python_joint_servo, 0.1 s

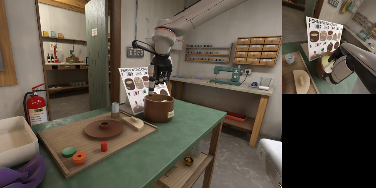R joints 5 14 104 -63 63 85, 641 -170 178, 12 -1 -99, 20 -98 4, 31, tips 21 30 177, 22 103 178, 9 61 105, -14 57 94, -31 56 84. Torso joints 461. Camera 418 526 341, 36 -90 -25, -92 -38 5
arm.servo_j([0.081, 0.236, 1.818, -1.102, 1.095, 1.479])
arm.gripper.move(0.031)
arm.move_thumb(0.021, 0.030, 0.177)
arm.move_index(0.022, 0.103, 0.178)
arm.move_middle(0.009, 0.061, 0.105)
arm.move_ring(-0.014, 0.057, 0.094)
arm.move_little(-0.031, 0.056, 0.084)
torso.move(0.461)

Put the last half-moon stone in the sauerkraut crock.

arm.servo_j([0.066, 0.240, 1.833, -1.085, 0.988, 1.412])
arm.move_thumb(0.022, 0.030, 0.177)
arm.move_index(0.022, 0.104, 0.178)
arm.move_middle(0.009, 0.061, 0.106)
arm.move_ring(-0.014, 0.057, 0.093)
arm.move_little(-0.030, 0.055, 0.084)
